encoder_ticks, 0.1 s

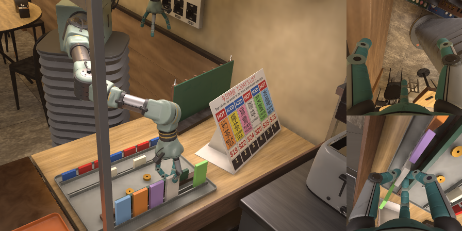R joints 70 71 -76 62 -126 87 16, 480 -665 107, 13 -15 -98, -64 75 -20, 11, tips 0 -17 147, 8 8 145, -9 8 145. L joints -25 130 34 142 -86 76 -45, 299 260 289, 0 0 -100, 0 -100 0, 142, tips 0 82 147, 71 -41 147, -71 -41 147. Torso joints 456. Base. Camera 525 -1626 974, -5 84 -54, 100 9 5
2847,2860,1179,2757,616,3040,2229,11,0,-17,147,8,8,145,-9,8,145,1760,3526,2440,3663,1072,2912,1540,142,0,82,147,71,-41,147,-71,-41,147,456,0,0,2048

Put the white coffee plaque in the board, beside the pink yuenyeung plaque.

2909,2879,1172,2812,574,3121,2228,0,0,-11,145,6,3,144,-7,4,144,1761,3525,2440,3663,1071,2912,1539,142,0,82,147,71,-41,147,-71,-41,147,456,0,0,2048
